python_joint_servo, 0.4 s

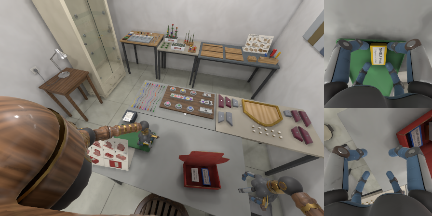R joints 100 60 -126 107 55 -65 -8, 423 -451 178, 4 13 -99, 86 49 10, 90, tips 0 -55 179, 54 0 178, 0 55 179, -54 0 179. L joints 67 46 -120 76 46 -59 86, 535 347 24, 0 1 -100, -61 -79 -1, 79, tips 0 50 179, 50 0 178, 0 -49 178, -50 0 179. Torso joints 711. Base. Camera 107 27 1132, 60 23 -77, 36 -93 0
right.servo_j([1.743, 1.045, -2.190, 1.864, 0.958, -1.136, -0.142])
right.gripper.move(0.090)
right.move_thumb(0.000, -0.055, 0.179)
right.move_index(0.054, 0.000, 0.178)
right.move_middle(0.000, 0.055, 0.179)
right.move_ring(-0.054, 0.000, 0.179)
left.servo_j([1.170, 0.803, -2.089, 1.332, 0.806, -1.037, 1.508])
left.gripper.move(0.079)
left.move_thumb(0.000, 0.050, 0.179)
left.move_index(0.050, 0.000, 0.178)
left.move_middle(0.000, -0.049, 0.178)
left.move_ring(-0.050, 0.000, 0.179)
torso.move(0.711)
base.move(0.000, 0.000, 0.000)

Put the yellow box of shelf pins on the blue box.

right.move_index(0.055, 0.000, 0.179)
left.servo_j([1.171, 0.803, -2.089, 1.332, 0.805, -1.038, 1.509])
left.gripper.move(0.065)
left.move_thumb(0.000, 0.042, 0.179)
left.move_index(0.042, 0.000, 0.178)
left.move_middle(0.000, -0.042, 0.178)
left.move_ring(-0.042, 0.000, 0.179)
